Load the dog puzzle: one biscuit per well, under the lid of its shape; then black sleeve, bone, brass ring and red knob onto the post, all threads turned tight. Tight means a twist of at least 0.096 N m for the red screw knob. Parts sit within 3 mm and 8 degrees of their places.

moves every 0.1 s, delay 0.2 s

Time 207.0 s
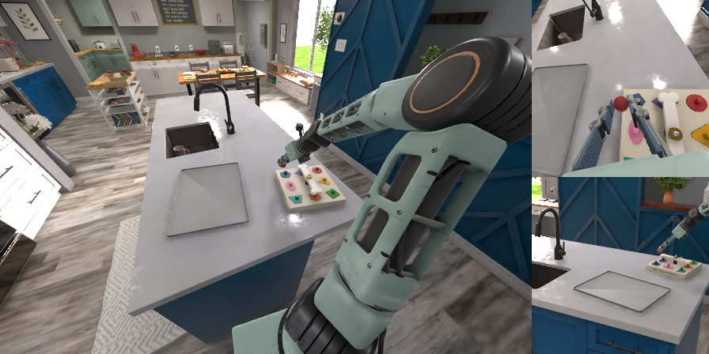C541 R527617411470576557588499547030e562517297 E484541

R540506492
R532507494
R525507495500501500500
R516507497
R509507498500501499500
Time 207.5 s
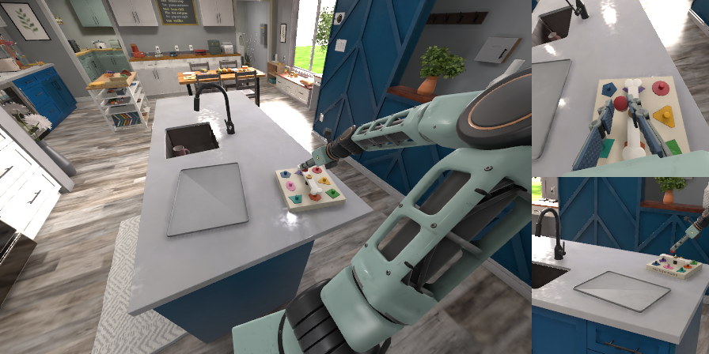C541 R548620407471576558589500545030e572521291 E484541

R504505499
hold
hold
hold
R500503501
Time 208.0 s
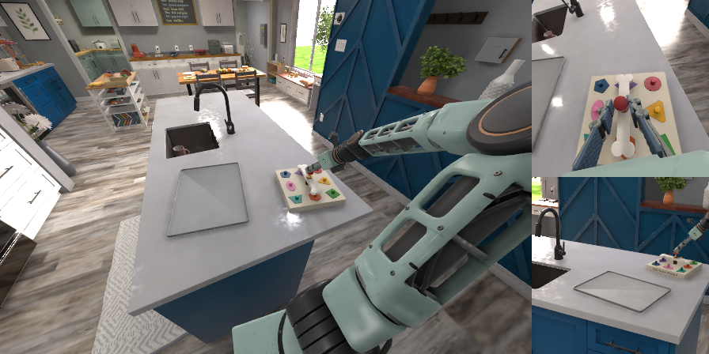C541 R553623406472577558590499544030e575522291 E484541

R500507501
R500508501
R501507500
R501508499
R501509499
hold
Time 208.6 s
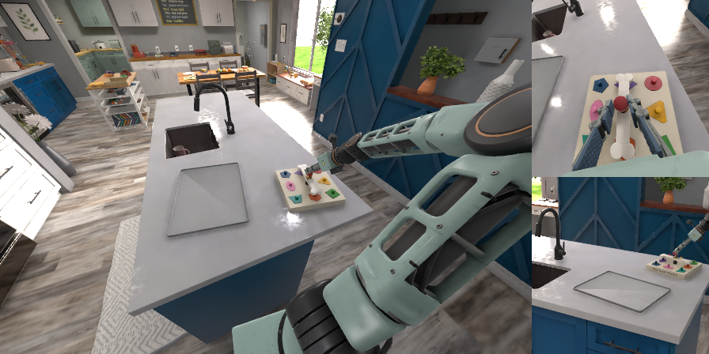C541 R553625406472576559590499544030e576523292 E484541

R501510500
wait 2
R501505500
R501501500
R500498499
R500496499
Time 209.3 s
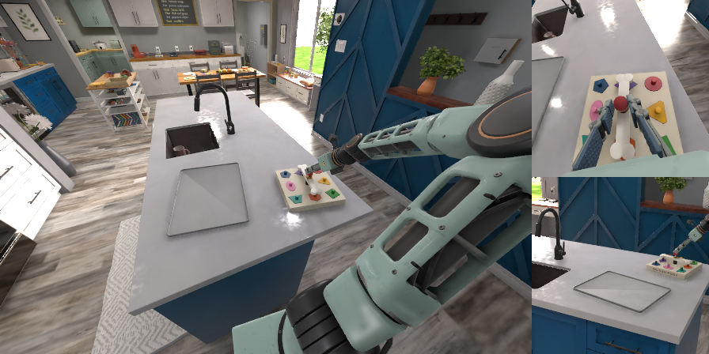C541 R553624406472576559590499544030e576523292 E484541

hold
hold
R500500501
hold
hold
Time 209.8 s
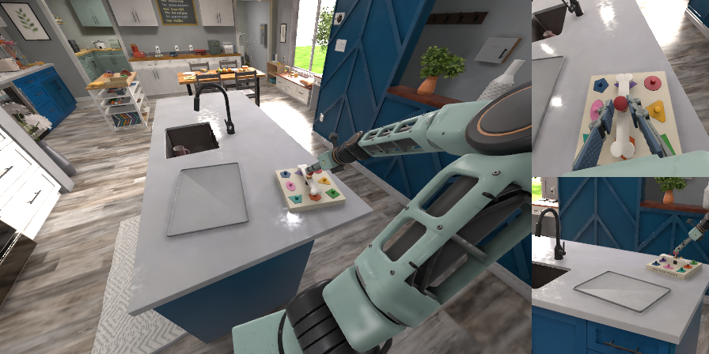C541 R553624406473577558590499544030e575522291 E484541

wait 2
R500502500
R500504500
R500506500
R500506500
R500507500
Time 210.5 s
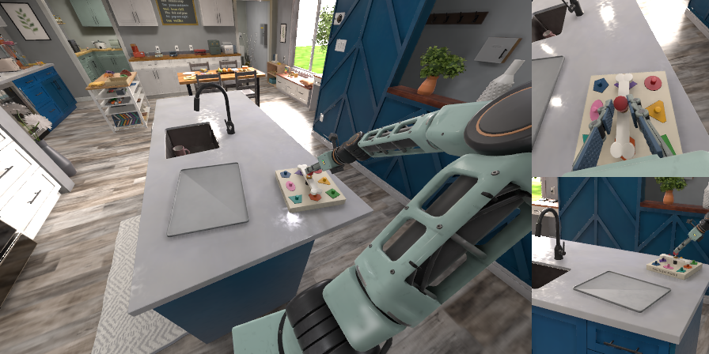C541 R553624406472577558590499544030e575523292 E484541

R500509500
hold
hold
R500505500
R500501500
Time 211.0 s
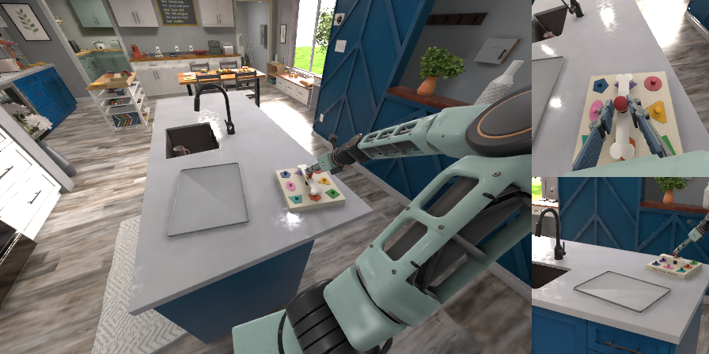C541 R553625407472576559590498544030e577524293 E484541

R500498500
R500496500
hold
hold
R500500500
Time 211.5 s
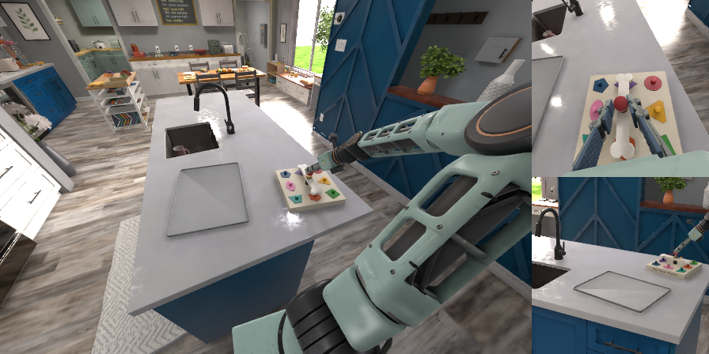C541 R553624406473577558590499544030e575523292 E484541

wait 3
R499500501
R499502501
R500505501
R500506500
R500505500
